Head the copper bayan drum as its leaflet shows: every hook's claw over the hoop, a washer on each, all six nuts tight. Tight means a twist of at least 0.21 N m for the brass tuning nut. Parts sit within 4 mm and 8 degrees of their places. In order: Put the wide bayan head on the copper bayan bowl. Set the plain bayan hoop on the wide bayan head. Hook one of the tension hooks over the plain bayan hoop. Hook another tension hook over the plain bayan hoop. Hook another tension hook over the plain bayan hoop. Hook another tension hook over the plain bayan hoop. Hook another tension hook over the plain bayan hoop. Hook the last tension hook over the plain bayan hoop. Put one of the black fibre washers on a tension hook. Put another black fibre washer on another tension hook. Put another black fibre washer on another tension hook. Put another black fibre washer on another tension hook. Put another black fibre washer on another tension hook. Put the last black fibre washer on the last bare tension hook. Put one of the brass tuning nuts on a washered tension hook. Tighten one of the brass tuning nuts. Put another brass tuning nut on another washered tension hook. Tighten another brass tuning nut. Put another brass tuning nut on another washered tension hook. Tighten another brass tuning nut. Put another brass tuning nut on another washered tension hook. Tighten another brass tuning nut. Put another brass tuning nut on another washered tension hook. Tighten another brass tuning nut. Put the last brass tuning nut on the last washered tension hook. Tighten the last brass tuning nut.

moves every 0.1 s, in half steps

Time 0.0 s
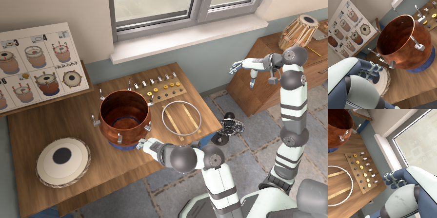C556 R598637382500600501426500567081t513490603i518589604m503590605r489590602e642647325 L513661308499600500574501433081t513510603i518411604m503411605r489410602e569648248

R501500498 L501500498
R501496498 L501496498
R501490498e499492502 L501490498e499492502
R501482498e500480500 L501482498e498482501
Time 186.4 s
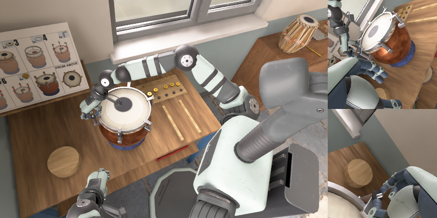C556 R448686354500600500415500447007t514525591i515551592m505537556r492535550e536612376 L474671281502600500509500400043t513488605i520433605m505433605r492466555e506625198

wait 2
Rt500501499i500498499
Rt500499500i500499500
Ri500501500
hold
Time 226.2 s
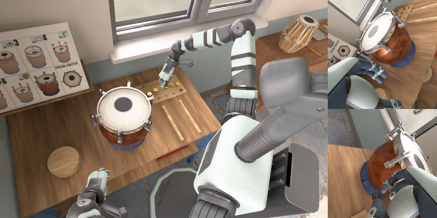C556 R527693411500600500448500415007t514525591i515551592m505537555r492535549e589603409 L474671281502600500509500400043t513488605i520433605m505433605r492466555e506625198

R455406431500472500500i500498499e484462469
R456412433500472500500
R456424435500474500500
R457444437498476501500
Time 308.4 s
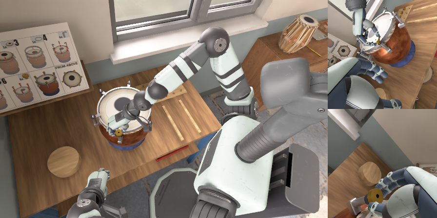C556 R478681335500600500404500473018t512524604i520556604m504553604r492536547e552591372 L474671281502600500509500400043t513488605i520433605m505433605r492466555e506625198

R499498498498518501500
R499498498498518501500
R499498498501516502500
R499498498501510502500
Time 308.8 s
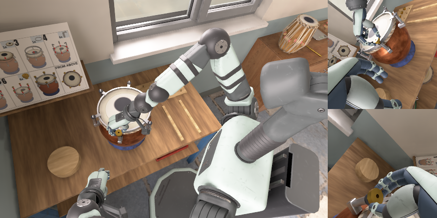C556 R478681335500600500401500483018t510524603i520556604m504554604r492536547e551590369 L474671281502600500509500400043t513488605i520433605m505433605r492466555e506625198

R499498498500508500500t512528487i498487496m501491496
R499498498500508500500
R499498498500508500500
R499498496498506501500
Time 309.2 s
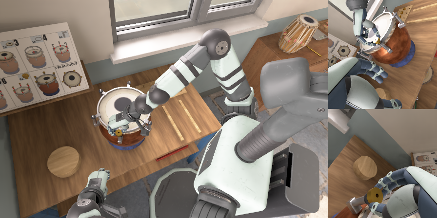C556 R478681335500600500401500488018t511524603i521556605m505553604r492536547e551590368 L474671281502600500509500400043t513488605i520433605m505433605r492466555e506625198

R499498496498510501500
R501498496501514502500t513528487i497485495m500493497
R499498496501512502500
hold
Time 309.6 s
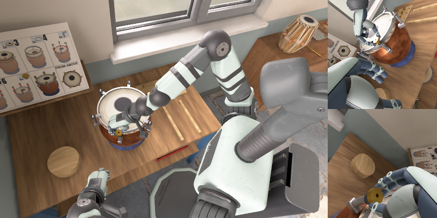C556 R478681335500600500400500495018t510524603i521556605m505553603r492536547e551589366 L474671281502600500509500400043t513488605i520433605m505433605r492466555e506625198

hold
R502500499500500500500
Rt512528487m500497499
hold
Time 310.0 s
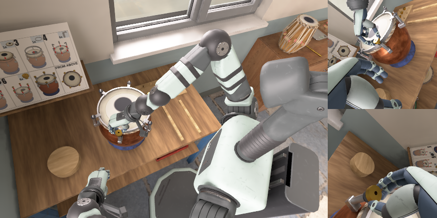C556 R478681337500600500400500495015t514526603i520557605m505549602r492536547e551589366 L474671282502600500509500400043t513488605i520433605m505433605r492466555e506625198

R500498492
Rt510525489m500499500
Rt505513496i499492498
R500498492t500499500i500499500m500500499
Ri500501500m500501500
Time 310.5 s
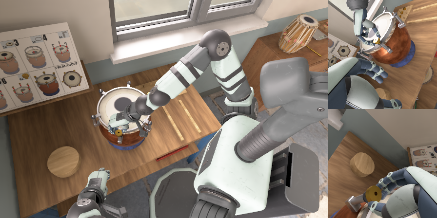C556 R478681336500600500400500495017t513524604i520557605m505549602r492536547e551589366 L474671281502600500509500400043t513488605i520433605m505433605r492466555e506625198

hold
Rt502501500i500501500m500501500
Rt502500500i500502500m500502500
Rt503496500i500505500m500507501r500500501
Rt503492500i500507500m500512502r500499504
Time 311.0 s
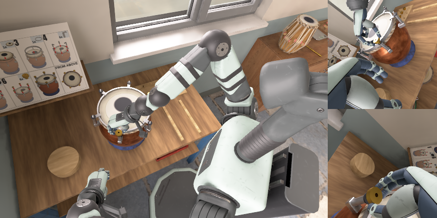C556 R478681336500600500400500495023t512521604i520560605m505553603r492536547e551589366 L474671281502600500509500400043t513488605i520433605m505433605r492466555e506625198

Rt502492500m501514502
Rt500495501i500502500m500509502r500499505
Rt499499501i500499500m500503501r500499504
Rr500499504
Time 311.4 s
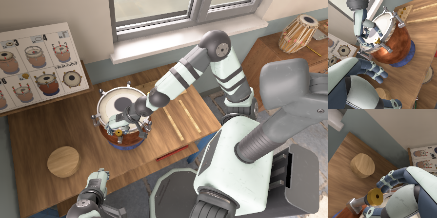C556 R478681335500600500400500495039t514514604i520565605m505565605r492534553e551589366 L474671281502600500509500400043t513488605i520433605m505433605r492466555e506625198

R502498499500492500500m500498500
R501496498500478500500t499501500
R501496498500460500500
R502498499500446500500
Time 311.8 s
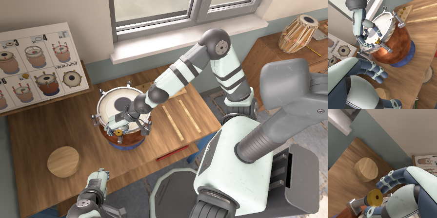C556 R478680335500600500402500479036t513515605i520564605m505563605r492534555e552590370 L474671281502600501509500400043t513488605i520433605m505433605r492466555e506625198

R502500501498438501500
R504500501498432501500
R504498499500434500500
R502498499500438500500
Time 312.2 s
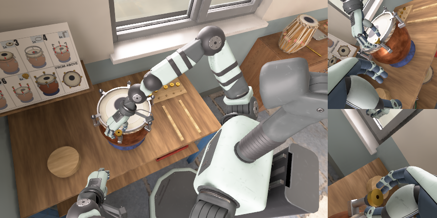C556 R478681335500600500423500436036t513515605i520564605m505563605r492534555e551595378 L474671281502600500509500400043t513488605i520433605m505433605r492466555e506625198

R502498499500446500500
R504498499500456500500
R504498501500466500500
R504500501500474500500
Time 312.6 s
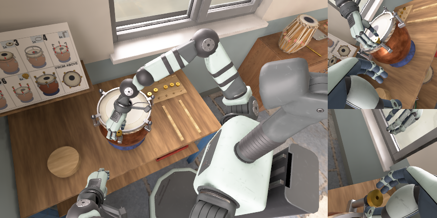C556 R478680334500600500450500414036t513515605i520564605m505563605r492534555e548599379 L474671281502600500509500400043t513488605i520433605m505433605r492466555e506625198

R502500501500484500500
R502498501500492500500
hold
hold
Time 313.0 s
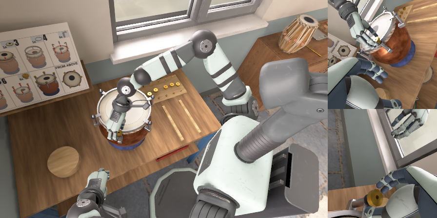C556 R478680335500600500457500410036t513515605i520564605m505563605r492534555e547599379 L474671281502600500509500400043t513488605i520433605m505433605r492466555e506625198

hold
Rt500502500
R504500501t501509499i500496500m500496500
Rt500502500i500499500m500499500
Rt500506499i500497500m500497500
Rt499499500i500499500
Ri500496500m500495500
Rt500498500i500496500
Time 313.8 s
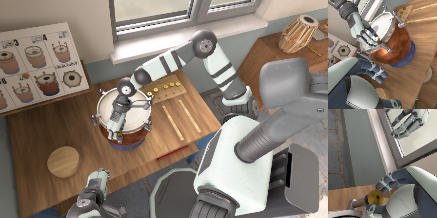C556 R478681335500600500457500410028t513519604i520560605m505559605r492534555e547599379 L474671281502600500509500400043t513488605i520433605m505433605r492466555e506625198

Ri500496500m500495500
Ri500496500m500495500
Ri500496500
Ri500496500m500501500
Rt500501500i500499500m500499500
Rt501511498i499496499m500495498r500500499
Rt502521495i499491497m500489496r500500498
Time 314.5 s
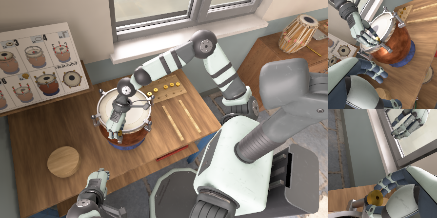C556 R478681334500600500457500410023t513519604i520555605m505555605r492534555e547599379 L474671281502600500509500400043t513488605i520433605m505433605r492466555e506625198

Rt502521494i499490496
Rt502521494i499488496m499488495r500500498
R502498501500504500500i498488496m499488495r500500498
R504498501500514500500r500500498
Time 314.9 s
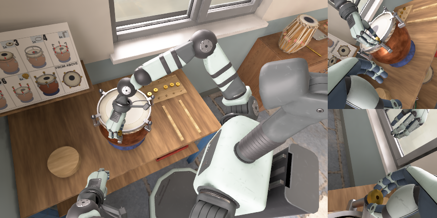C556 R478681334500600500453500412019t511521604i520554605m505553605r492534552e547599379 L474671281502600500509500400043t513488605i520433605m505433605r492466555e506625198

R502498501500524500500i498489497r500500498
R502498501501530502500t504523492i498488496m500487495r500500498
R503498503501530502500t506526490i498487495m500486494r500500498
R503500503498530501500t507529489i497486495m499484493r500500498
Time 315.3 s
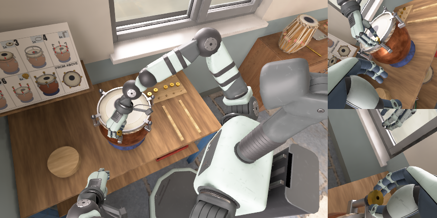C556 R478681334500600500437500422019t509522604i521553605m506554606r492534550e549597379 L474671281502600501509500400043t513488605i520433605m505433605r492466555e506625198

R501500504500528500500t508529489m499483492r500501498
R501498504500520500500t508529488
R499498504500512500500
R500500506500508500500
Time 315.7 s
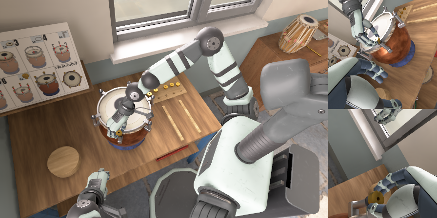C556 R478681334500600500428500431019t511522604i520552605m507554606r492535548e550596378 L474671281502600501509500400043t513488605i520433605m505433605r492466555e506625198

R502498506501506502500r500501499
R502498506501506502500
R500500506500508500500
Re499504502
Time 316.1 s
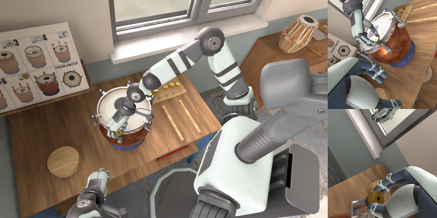C556 R478681334500600499425499434018t511522604i520552605m508554606r492536547e551595378 L474671281502600501509500400043t513488605i520433605m505433605r492466555e506625198

R500498506502506499500t507528488m497482491
R500498506502508499500
R500500506501508502500
R502500506501506502500
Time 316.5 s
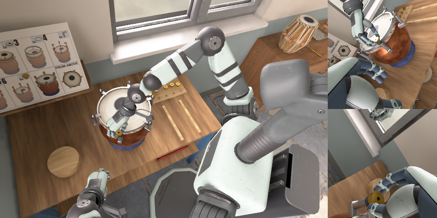C556 R478681334499600500422499437019t511522604i520552605m508554605r492536547e551595378 L474671281502600501509500400043t513488605i520433605m505433605r492466555e506625198

R500498506500506500500t508529488m496481491
R500498506500508500500
R500500506500508500500
R498500507502508499500
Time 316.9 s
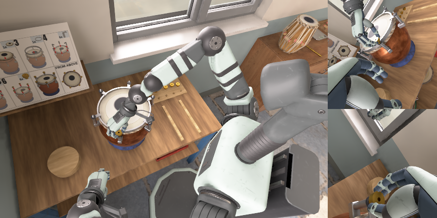C556 R478681334500600499420499440018t511522604i519551605m504555606r492536547e551595378 L474671281502600501509500400043t513488605i520433605m505433605r492466555e506625198

R498498509502508499500
R501500502500500500500
Rt509529488i499489496m500482491
R501500504
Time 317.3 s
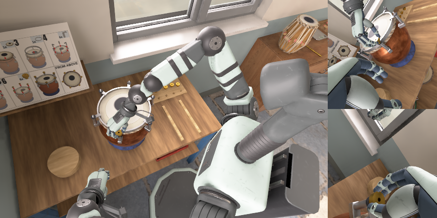C556 R478681334500600499420500440018t512522604i520551605m504554606r492536547e551594377 L474671281502600500509500400043t513488605i520433605m505433605r492466555e506625198

hold
hold
Rt507526490i498491497m500484492
Rt503513497i499496499m500492497
Rt499500500i500501500m500500501
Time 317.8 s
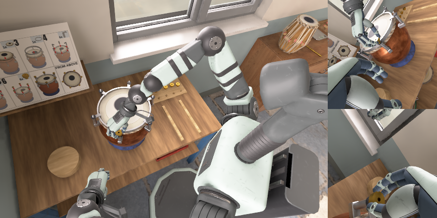C556 R478681334500600499420500440018t513522604i521550605m504554605r492536547e551594377 L474671281502600500509500400043t513488605i520433605m505433605r492466555e506625198

Rt500499500m500501500
Ri500501500
Rt501500500m500500499
Rt501499500i500502500m500501500
Rt500495500i500507500m500505500r500499501
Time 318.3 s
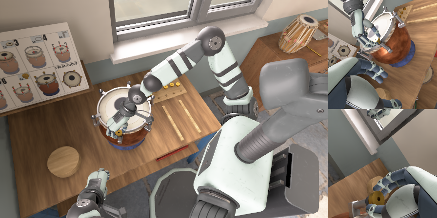C556 R478681334500600500420500441023t513519604i521553605m504557606r492536547e551594377 L474671281502600500509500400043t513488605i520433605m505433605r492466555e506625198

Rt500492500i500512500m500509500r500499504
Rt500495500i499510500m501507499
Rt500499500i499505500m501503499r500499505
Rr500499505
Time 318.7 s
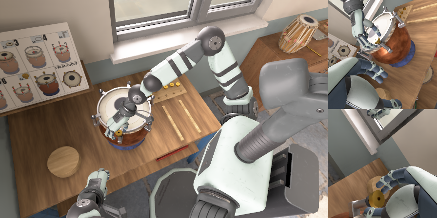C556 R478681334500600500420500441038t513513604i520564605m505564605r492534551e551594377 L474671281502600500509500400043t513488605i520433605m505433605r492466555e506625198

Rt500501500i500501500m501500500
R504484501i500501500m500501500
R505464503
R511456526500504500500
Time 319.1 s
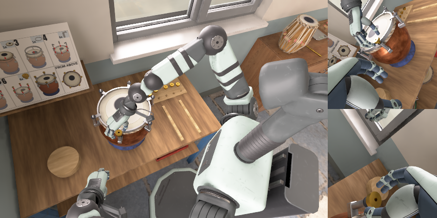C556 R478677334500600500420500440038t513514604i520565605m505565605r492534555e553593377 L474671281502600500509500400043t513488605i520433605m505433605r492466555e506625198

R521460557500508500500
R533474588500510500500
R542488613500514500500
R543494625500516500500
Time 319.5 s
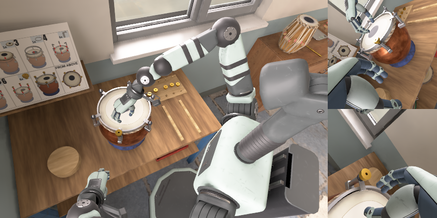C556 R484671352500600500415500447038t513514604i520565605m505565605r492534555e565590386 L474671281502600501509500400043t513488605i520433605m505433605r492466555e506625198

R543494627500516500500
R545494627500516500500
R545494627500516500500
R545494627500516500500e561520544
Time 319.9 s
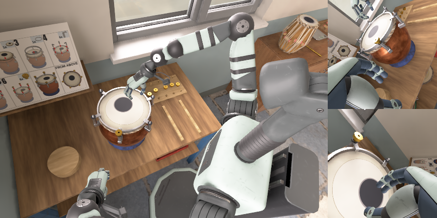C556 R493671379500600499409499458038t513514604i520565605m505565605r492534555e580592397 L474671281502600501509500400043t513488605i520433605m505433605r492466555e506625198

R546496629500516500500e558522539
R546500629502518499500e549522529
R543502627502518499500
R542520621500518500500
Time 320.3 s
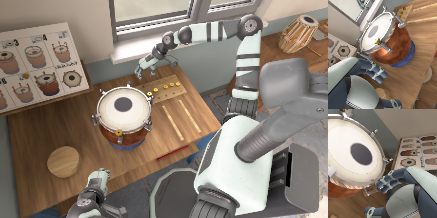C556 R503671408500600499405499470038t513514604i520565605m505565605r492534555e592597404 L474671281502600500509500400043t513488605i520433605m505433605r492466555e506625198

R540544616500520500500
R534574599502522499500
R526598578502522499500
R518616555500520500500
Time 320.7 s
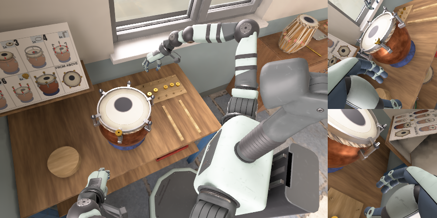C556 R510686429500600500401500485038t513514604i520565605m505565605r492534555e593606411 L474671281502600500509500400043t513488605i520433605m505433605r492466555e506625198

R513626536500518500500
R508626525502516499500
R507624519500516500500e470572528
R506614517501514502500e474576525
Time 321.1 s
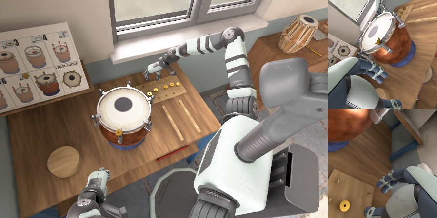C556 R512714436501600499400501498038t513514604i520565605m505565605r492534555e587620418 L474671281502600500509500400043t513488605i520433605m505433605r492466555e506625198

R508602514501512502500
R504584509501510502500
R502570506
R501554502
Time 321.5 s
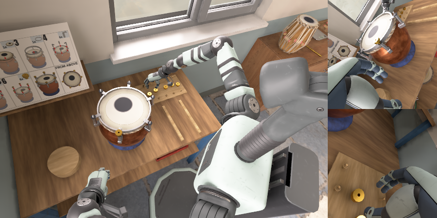C556 R513733439500600499400500505038t513514604i520565605m505565605r492534555e581633421 L474671282502600500509500400043t513488605i520433605m505433605r492466555e506625198

R502540499
R501524498500502500500
R501508498
hold
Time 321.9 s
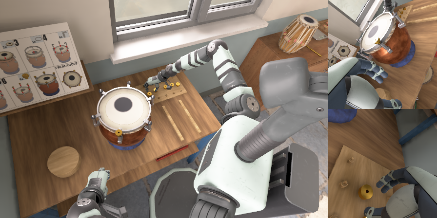C556 R513740439500600499400500505038t513514604i520565605m505565605r492534555e579637421 L474671282502600500509500400043t513488605i520433605m505433605r492466555e506625198

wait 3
R501498498
hold
R501498498
hold
hold
R494504493502502501500
